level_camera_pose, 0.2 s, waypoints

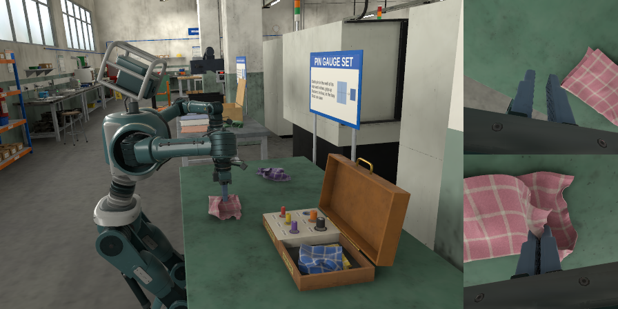R -53 556 1392, 0 100 -4, 17 -4 -99, 3. L -87 437 1706, 1 100 1, 48 0 -88, 16. Base. Camera 634, -1 26 97, 100 5 0
R487639598500600496517496401003 L478609677501600501548500412016 B500500500

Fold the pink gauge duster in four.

R488643595500600501516501401005 L478609676
